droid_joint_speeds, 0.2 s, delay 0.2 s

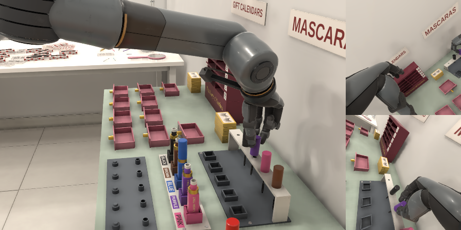R joints 63 56 -69 67 107 -46 -36, 701 -270 105, -1 0 -100, 68 74 0, 10, tips 17 32 123, 25 58 124, 6 59 125, -13 41 61. L joints 67 62 -41 127 63 -98 70, 544 113 390, 0 0 -100, -100 0 0, 96, tips 17 13 122, 29 -106 123, 6 -107 125, -18 -107 121. Torso joints 717. Base. Camera 442 -925 448, 11 91 -39, 99 -12 0

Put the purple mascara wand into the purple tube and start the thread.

[0.07, 0.20, 0.23, 0.15, 0.18, -0.44, -0.35, 1.00, 0.000, 0.000, 0.000, 0.000, 0.000, 0.000, 0.000, 0.000, 0.000, 0.000, 0.005, -0.007, 0.00, 0.00, 0.00, 0.00, 0.00, -0.01, 0.01, 0.00, 0.000, 0.000, 0.000, 0.000, 0.000, 0.000, 0.000, 0.000, 0.000, 0.000, 0.000, 0.000, 0.000, 0.000, 0.000, 0.00]
